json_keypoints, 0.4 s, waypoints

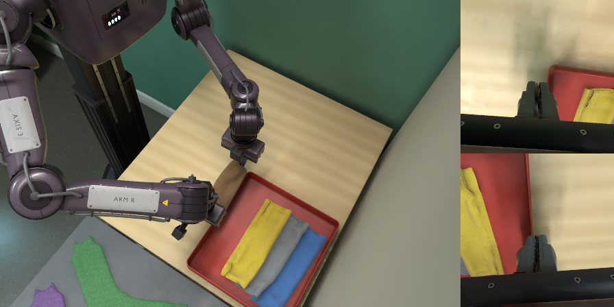R 441 -118 903, -2 14 -99, -98 -18 0, 4. L 402 76 900, 0 0 -100, 98 19 0, 6. Base. Camera 722 -386 1957, -30 38 -88, 76 64 2
{"right": {"points": [444.1, -134.6, 1021.7, 453.2, -115.7, 902.9, 429.2, -120.2, 902.8]}, "left": {"points": [403.0, 76.3, 1020.4, 415.1, 78.9, 900.4, 389.7, 74.1, 900.5]}, "base": [0.0, 0.0, 0.000]}

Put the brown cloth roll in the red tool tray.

{"right": {"points": [507.2, -176.9, 1011.8, 517.0, -158.1, 893.1, 493.1, -161.4, 893.0]}, "left": {"points": [476.6, 36.1, 1009.8, 488.3, 38.3, 889.7, 463.9, 35.0, 889.8]}, "base": [-0.1, 0.2, 0.000]}
